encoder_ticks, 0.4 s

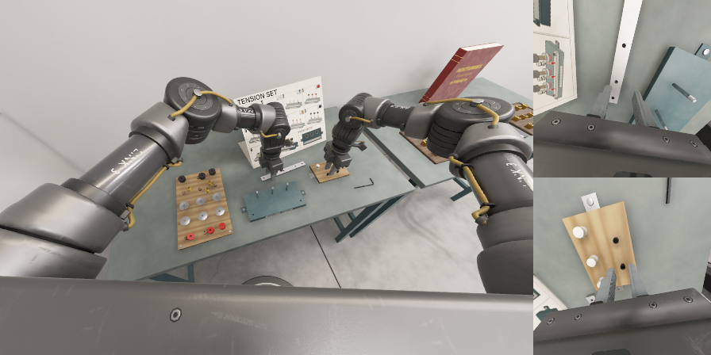R joints 86 24 -108 71 -70 3 28, 603 -253 49, 0 0 -100, -94 -33 0, 23. L joints 90 -10 -124 59 -60 16 101, 578 -1 42, 1 0 -100, -90 -44 -1, 37. Torso joints 808. Base. Camera 123 2 644, 59 2 -81, 3 -100 0
3031,2322,816,2851,1249,2087,2370,23,3075,1932,634,2724,1369,2234,3192,37,808,0,0,2048

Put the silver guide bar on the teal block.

3031,2322,816,2851,1250,2087,2369,23,3048,1802,545,2460,1353,2400,3112,37,808,0,0,2048
